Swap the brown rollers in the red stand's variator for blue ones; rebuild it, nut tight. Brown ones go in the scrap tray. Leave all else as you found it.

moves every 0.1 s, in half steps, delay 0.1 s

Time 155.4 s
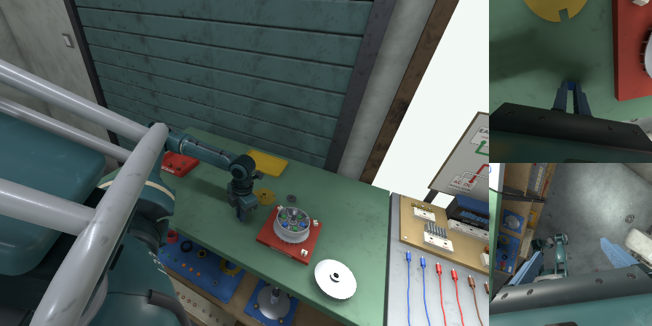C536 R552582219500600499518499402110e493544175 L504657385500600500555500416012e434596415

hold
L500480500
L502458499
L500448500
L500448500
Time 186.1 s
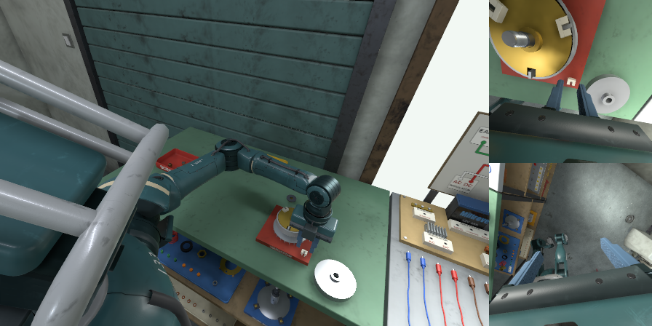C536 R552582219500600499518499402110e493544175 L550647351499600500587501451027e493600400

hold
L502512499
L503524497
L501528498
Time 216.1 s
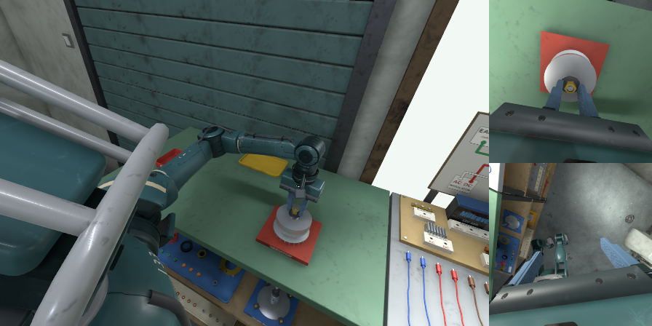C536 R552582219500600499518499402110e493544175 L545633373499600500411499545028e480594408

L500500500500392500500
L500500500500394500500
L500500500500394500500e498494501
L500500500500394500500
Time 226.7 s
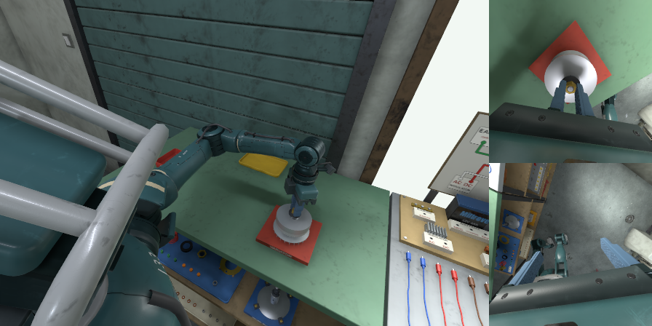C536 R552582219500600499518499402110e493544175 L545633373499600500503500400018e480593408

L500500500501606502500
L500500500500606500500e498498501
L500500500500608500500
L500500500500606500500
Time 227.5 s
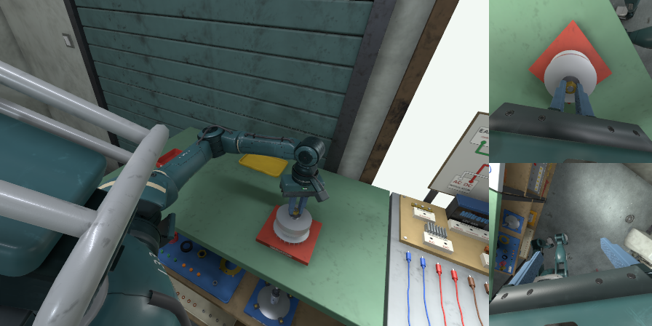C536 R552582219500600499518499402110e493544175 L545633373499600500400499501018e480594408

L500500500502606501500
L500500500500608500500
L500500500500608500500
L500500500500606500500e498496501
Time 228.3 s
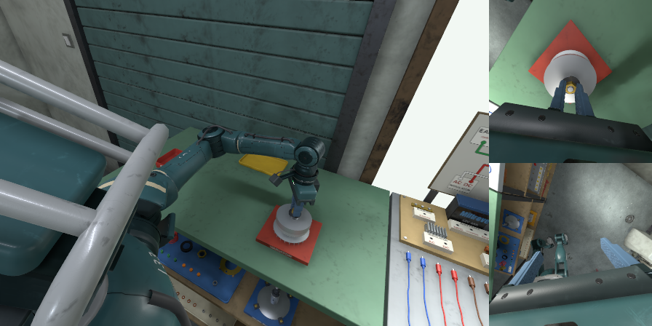C536 R552582219500600499518499402110e493544175 L544633373499600501505500600018e480594408

L500500500500540500500
hold
hold
L500500500500500500510
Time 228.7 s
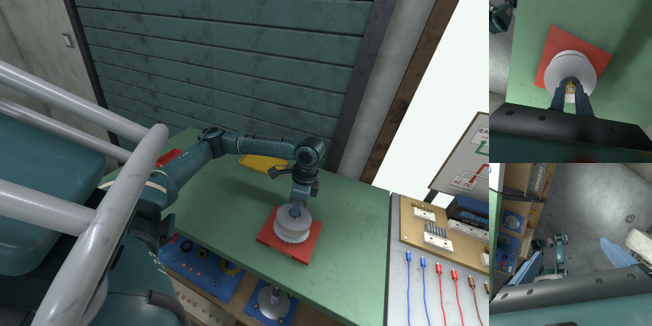C536 R552582219500600499518499402110e493544175 L544633373499600500532500595018e480595408

hold
hold
hold
L500500500500492500500
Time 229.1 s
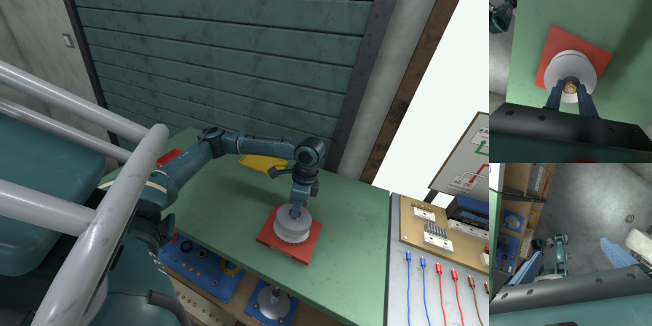C536 R552582219500600499518499402110e493544175 L544633373499600500532500595028e480595408

L500500500500454500500
L500500500500416500500e498496501
L500500500500398500500
L500500500500394500500
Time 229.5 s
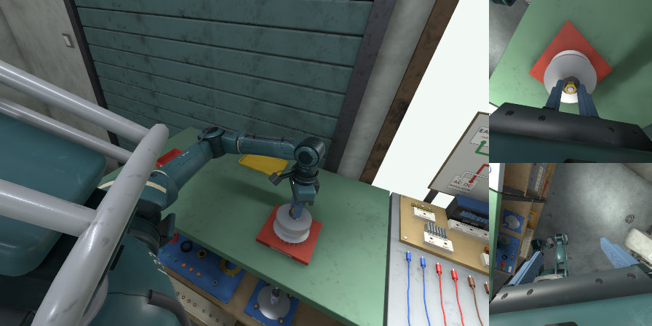C536 R552582219500600499518499402110e493544175 L544633373499600500490499599028e480595408

L500500500500394500500e498496501
L500500500500394500500
L500500500502394499500
L500502500502394499500
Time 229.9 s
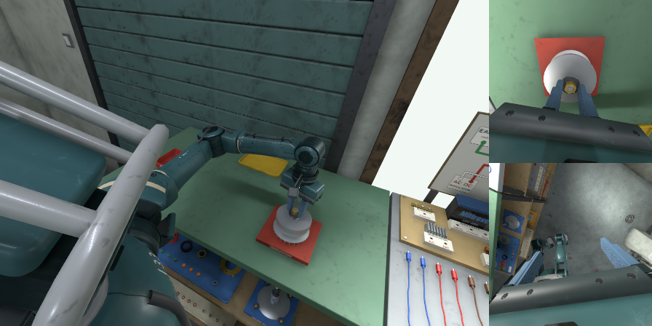C536 R552582219500600499518499402110e493544175 L544633373499600500421499562028e480594408

L500500500499392498500e498494501
L500500500499394498500
L500500500500394500500
L500500500500394500500
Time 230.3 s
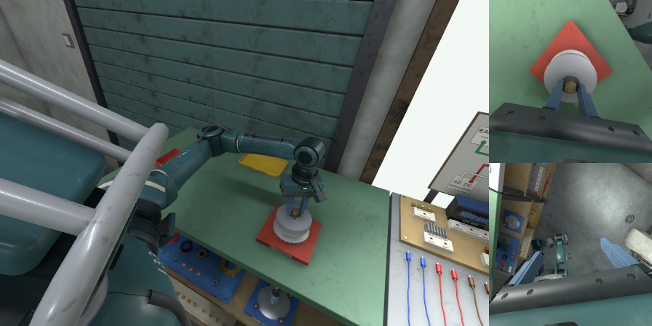C536 R552582219500600499518499402110e493544175 L544633373499600501401500486028e480593408

L500500500500394500500e498496501
L500500500500394500500
L500498500499392498500
L500500500499392498500
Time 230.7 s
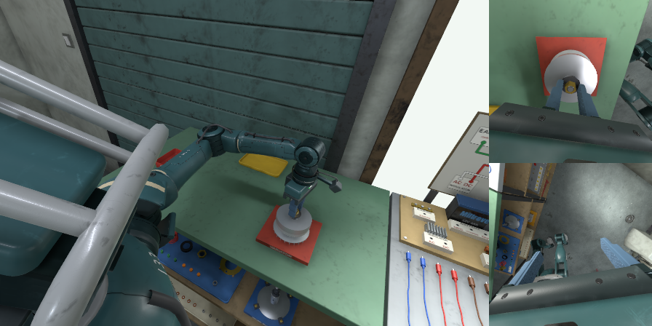C536 R552582219500600499518499402110e493544175 L545633373499600501442500419028e480593408

L500500500500394500500e498494501
L500500500500394500500
L500500500500392500500
L500500500499394498500
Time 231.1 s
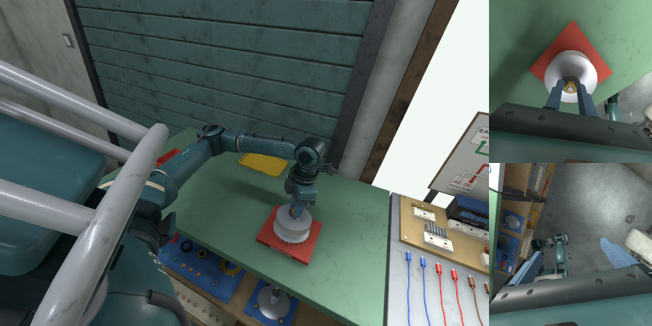C536 R552582219500600499518499402110e493544175 L544633373499600501518501402028e480593408

L500500500499394498500
L500500500500392500500e498494501
L500500500500392500500
L500500500499394498500
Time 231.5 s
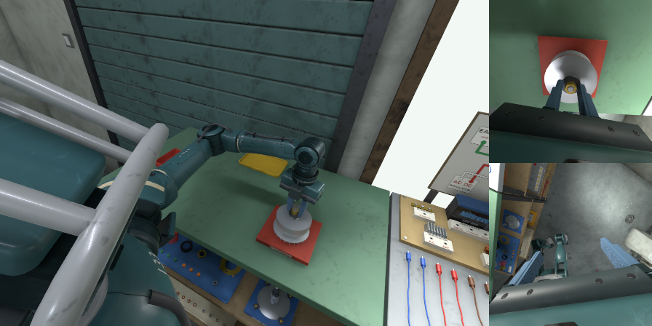C536 R552582219500600499518499402110e493544175 L544633373499600501584501445028e480592408

L500500500499394498500
L500500500500402500500e498496501
L499500498500438500500
hold
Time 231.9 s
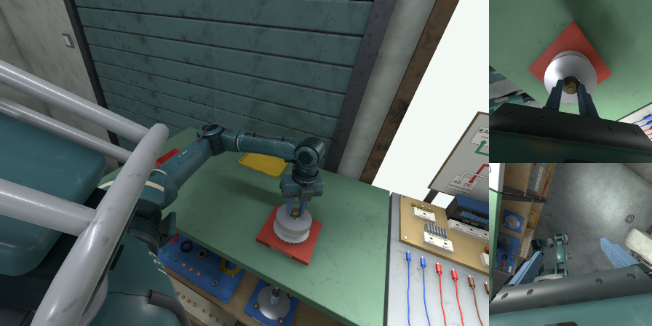C536 R552582219500600499518499402110e493544175 L544633373499600501599501516028e480592408

L500500500
L501500502500500500472
hold
hold
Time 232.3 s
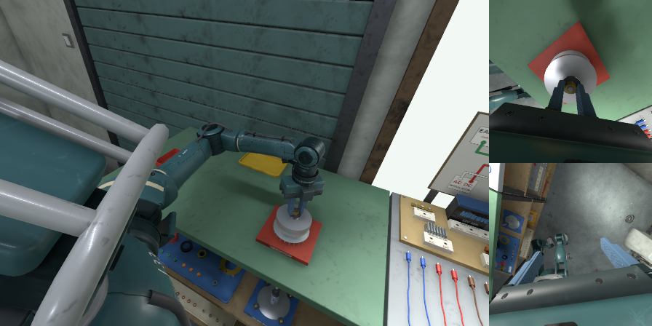C536 R552582219500600499518499402110e493544175 L544633373499600501598501520019e480592408

hold
L500500500500508500500
L500500500500546500500
L500500500500584500500
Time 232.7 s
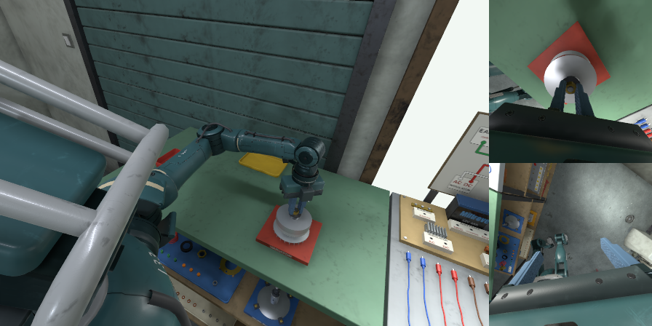C536 R552582219500600499518499402110e493544175 L544633373499600501599501513018e480592408

L500500500500602500500
L500500500500606500500e498498501
L500500500501608502500
L500500500501606502500
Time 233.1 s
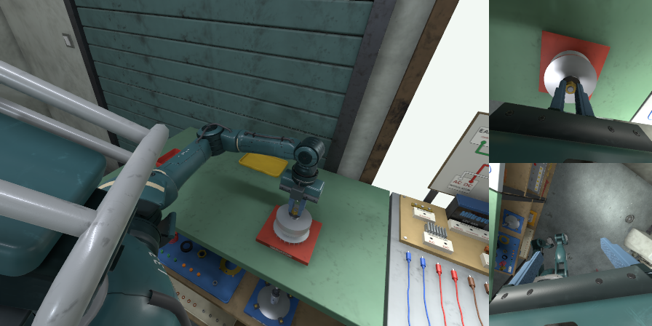C536 R552582219500600499518499402110e493544175 L545633373500600501581501441018e480592408

L500500500501608502500
L500500500501606502500
L500500500501606502500e498494501
L500500500501608502500
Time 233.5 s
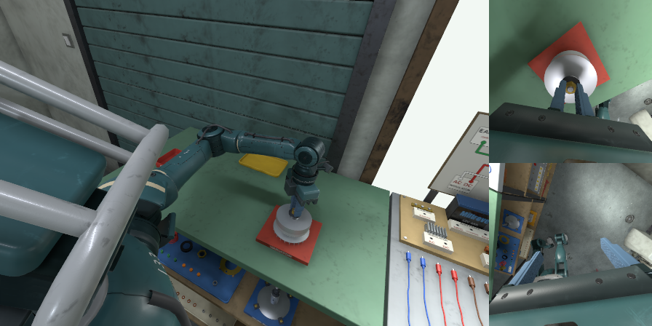C536 R552582219500600499518499402110e493544175 L545633373500600500513500401018e480593408

L500500500501606502500
L500500500501606502500
L500500500500608500500
L500500500500608500500
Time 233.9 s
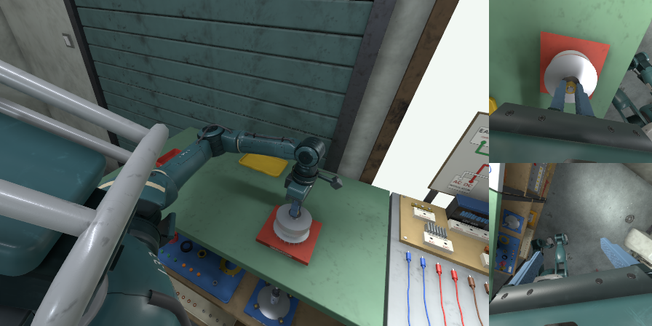C536 R552582219500600499518499402110e493544175 L545633373499600500438500422018e480593408

L500500500500606500500e498498501
L500500500500606500500
L500500500502606499500
L500500500502606499500
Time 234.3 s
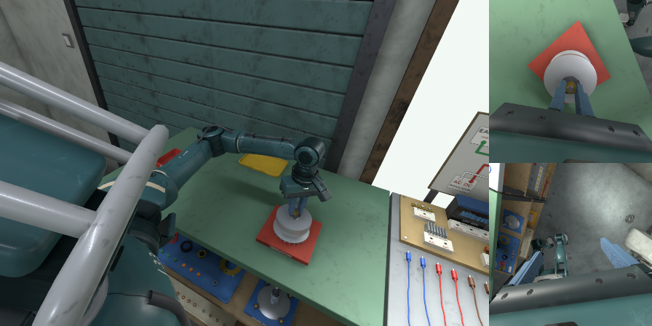C536 R552582219500600499518499402110e493544175 L545633372499600500400499491018e480594408

L500500500501608502500e500498500
L500500500501608502500
L500500500500606500500
L500500500500608500500
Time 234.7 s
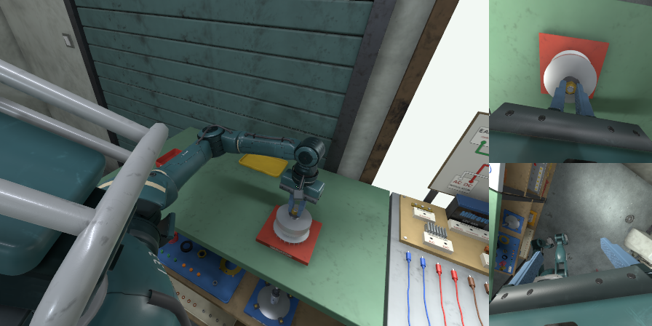C536 R552582219500600499518499402110e493544175 L544633372499600500424499565018e480594408

L500500500500608500500
L500500500500606500500e498498501
L500502500500606500500
L500502500500600500500
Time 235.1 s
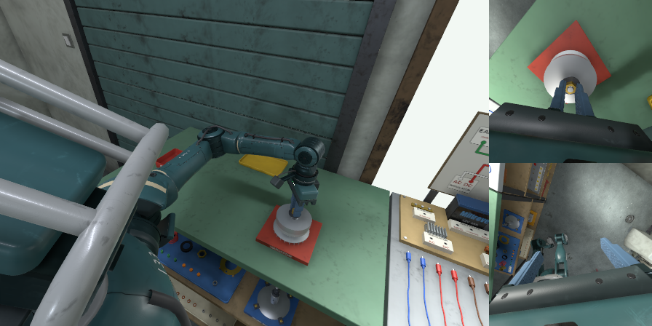C536 R552582219500600499518499402110e493544175 L544634373499600500495500600018e480595408

L500500500500562500500
L500500500500522500500
hold
hold
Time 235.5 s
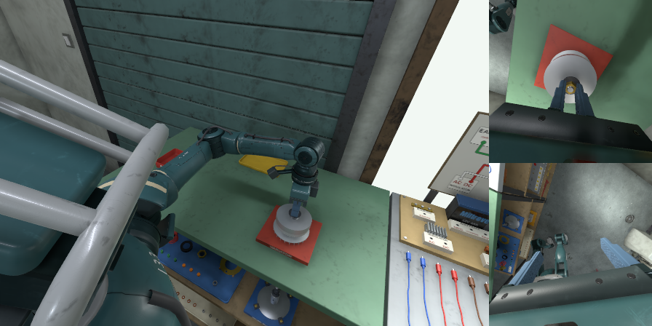C536 R552582219500600499518499402110e493544175 L544634373499600500532500595018e480595408

L500500500500500500510
hold
hold
hold
L500500500500492500500
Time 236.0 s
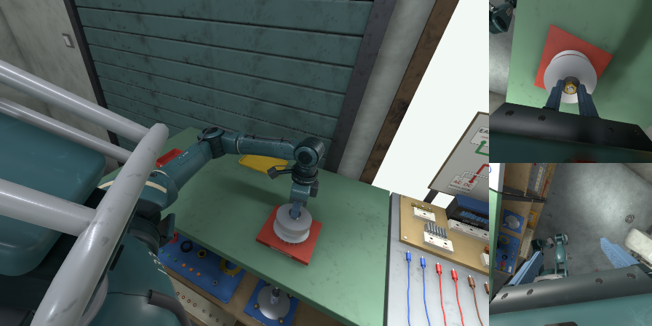C536 R552582219500600499518499402110e493544175 L544634373499600500532500595028e480595408

L500500500500456500500
Re498500501 L500500500500416500500e500494500
L500502500500396500500
L500500500500392500500
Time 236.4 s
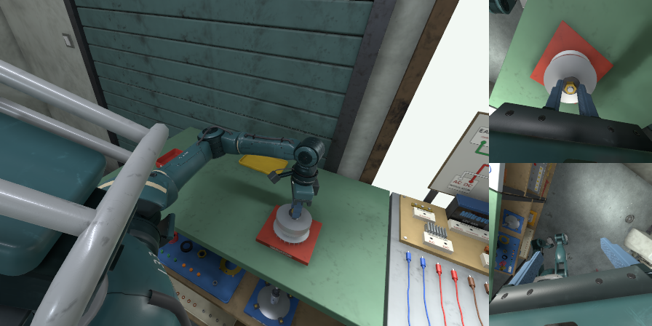C536 R552582219500600499518499402110e493544175 L544634373499600500500500600028e480595408

L500500500500394500500
L500500500500394500500e498496501
L500500500500394500500
L500498500502394499500
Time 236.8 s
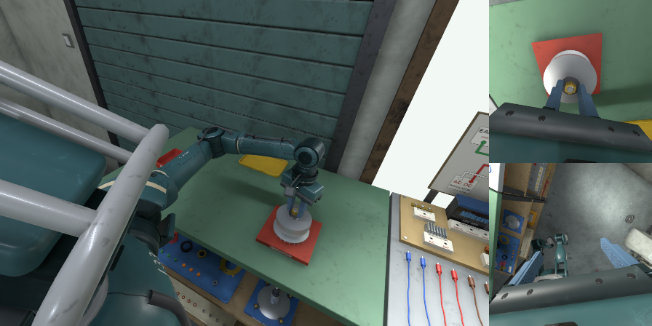C536 R552582219500600499518499402110e493544175 L544634373499600500428499569028e480594408

L500500500500394500500
L500500500500394500500e498494501
L501500502500392500500
L500500500500394500500
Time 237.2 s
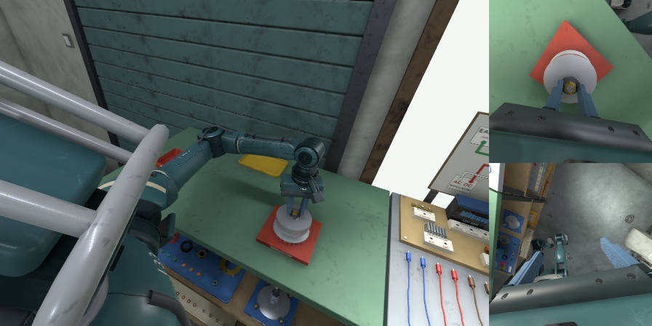C536 R552582219500600499518499402110e493544175 L544634373499600501400499496028e480594408

L500500500500394500500
L500500500500394500500e498496501
L500500500499394498500
L500500500499394498500
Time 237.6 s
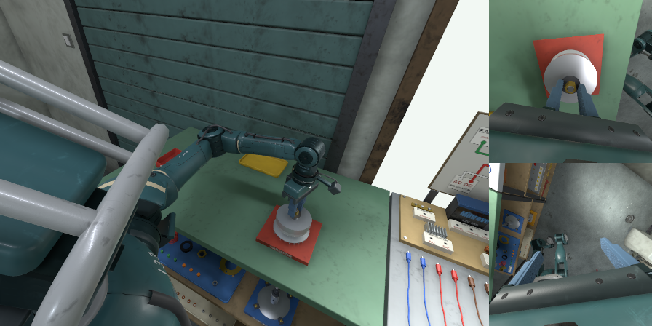C536 R552582219500600499518499402110e493544175 L544634373499600501434500425028e480593408

L500500500500394500500
L500500500500394500500e498494501
L500500500500394500500
L500500500500394500500
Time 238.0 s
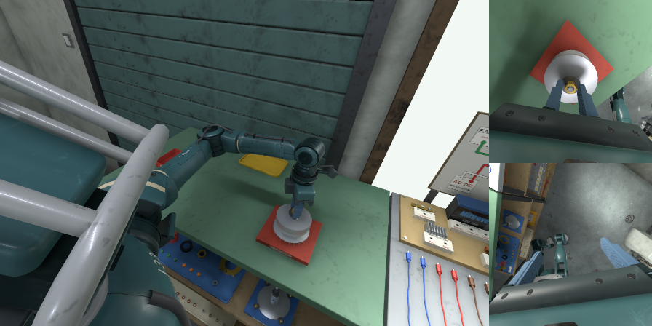C536 R552582219500600499518499402110e493544175 L544634373499600501508501400028e480593408

L499500498500392500500
L500500500499392498500
L500500500499392498500e496492501
L500500500500394500500
